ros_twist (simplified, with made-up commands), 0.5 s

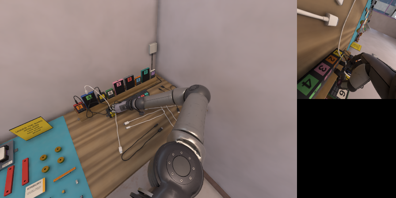R 488 -419 913, 80 -38 -47, 43 90 0, 13, tips 14 22 91, 14 57 92, 6 37 62, -9 34 55. Base. Head -63 46. Camera 87 -75 1493, 31 -61 -72, -89 -45 0

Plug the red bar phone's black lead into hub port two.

twist: {linear: {x: 0.015, y: -0.007, z: -0.004}, angular: {x: 0.06, y: 0.01, z: 0.04}}
gripper: {position: 0.012}
thumb: {thumb_x: 0.000, thumb_y: 0.000, thumb_z: 0.000}
index: {index_x: 0.000, index_y: 0.000, index_z: 0.000}
middle: {middle_x: 0.000, middle_y: 0.000, middle_z: 0.000}
ring: {ring_x: 0.000, ring_y: 0.000, ring_z: 0.000}
cmd_vel: {linear: {x: 0.000, y: 0.000}, angular: {z: 0.000}}
head: {pan: 0.00, tilt: 0.00}
